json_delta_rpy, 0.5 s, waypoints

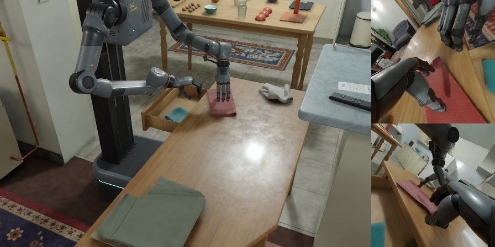R 409 -36 795, 42 22 -88, 72 50 48, 38, tips 17 19 124, 26 74 125, 6 74 125, -15 74 121. L 519 48 773, 0 0 -100, -39 92 0, 88, tips 17 6 124, 28 -98 125, 6 -99 124, -17 -99 121. Base. Camera 946 -1441 1657, -32 76 -57, 93 37 -1

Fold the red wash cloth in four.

{"right": {"position": {"x": -41.5, "y": 34.0, "z": -15.3}, "rotation": {"roll": -2.7, "pitch": -4.4, "yaw": -6.4}, "thumb": {"thumb_x": 0.0, "thumb_y": -0.3, "thumb_z": 0.0}, "index": {"index_x": 0.3, "index_y": 0.0, "index_z": 0.0}, "middle": {"middle_x": 0.0, "middle_y": 0.7, "middle_z": -0.1}, "ring": {"ring_x": -0.4, "ring_y": 0.0, "ring_z": 0.0}}, "left": {"position": {"x": 0.1, "y": -1.0, "z": -13.4}, "rotation": {"roll": 0.0, "pitch": -0.1, "yaw": 0.0}, "grip": 0.92, "thumb": {"thumb_x": 0.2, "thumb_y": -0.9, "thumb_z": 0.0}, "index": {"index_x": 0.3, "index_y": -0.2, "index_z": 0.0}, "middle": {"middle_x": 0.0, "middle_y": -0.2, "middle_z": 0.0}, "ring": {"ring_x": -0.4, "ring_y": -0.2, "ring_z": 0.0}}}
